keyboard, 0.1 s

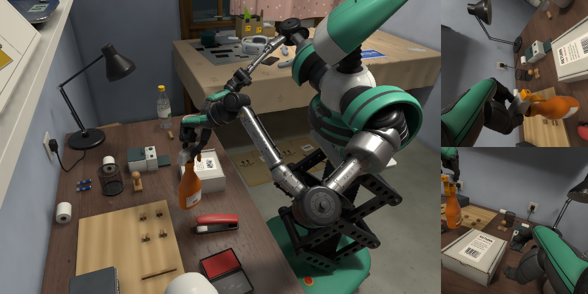R -27 635 1069, -15 86 -48, -93 -29 -23, 40, tips 15 19 125, 24 74 125, 6 75 126, -10 40 66, -21 39 60. L -92 545 734, -36 86 -35, 72 2 -69, 9, tips 16 -30 124, 16 -63 126, 6 -45 63, -10 -42 56, -22 -42 51. Base. Camera 821, 0 58 81, 100 0 0

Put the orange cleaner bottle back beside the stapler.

L> d5 f11 w3 x9
